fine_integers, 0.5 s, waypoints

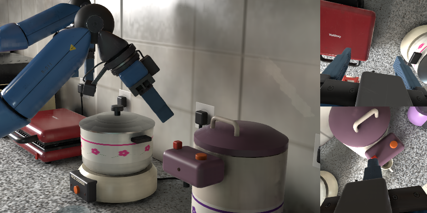R 529 -434 315, 53 -31 -79, -47 -88 3, 0. L 682 215 293, 0 0 -100, 0 -100 0, 94. Camera -18 -1137 529, 59 78 -22, 80 -60 2
52928,-43380,31465,27309,-6702,9267,0,68221,21543,29311,31412,-3,-7,9400

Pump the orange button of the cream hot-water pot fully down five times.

49186,-48514,32768,26026,-7776,10787,0,68265,21556,29268,31416,-2,-6,9400
